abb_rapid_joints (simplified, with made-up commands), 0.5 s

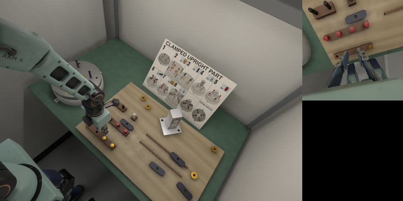R joints -4 21 -2 137 3 21 2, 355 14 85, 1 1 -100, -3 -100 -1, 33. Torso joints 441. Base. Camera 203 -291 821, 48 27 -83, 64 -76 12
MoveAbsJ [-3.7,21.4,-1.6,137.1,2.7,21.0,1.5], v10, fine, tool0;
g_MoveTo 32.8;
Set_torso [440.7];
Set_base [0.0,0.0,0.0];

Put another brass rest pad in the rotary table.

MoveAbsJ [-0.1,27.4,-1.5,138.3,2.2,14.2,-2.1], v100, fine, tool0;
